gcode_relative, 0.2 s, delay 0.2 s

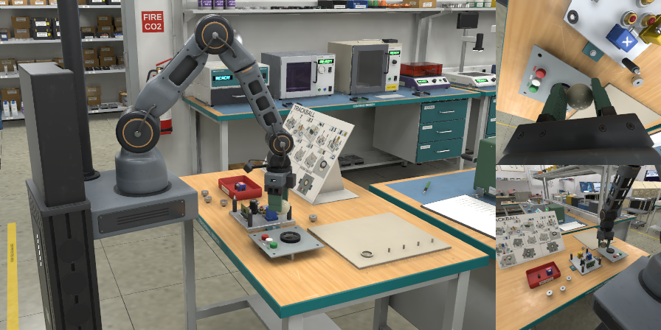R 413 -138 103, 0 -1 -100, 78 63 0, 42. Base. Camera -352 -1328 666, 47 83 -30, 87 -49 0

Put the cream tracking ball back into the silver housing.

G91 G1 X10.8 Y49.0 Z1.2 A0.0 B0.0 C0.0 S35.7
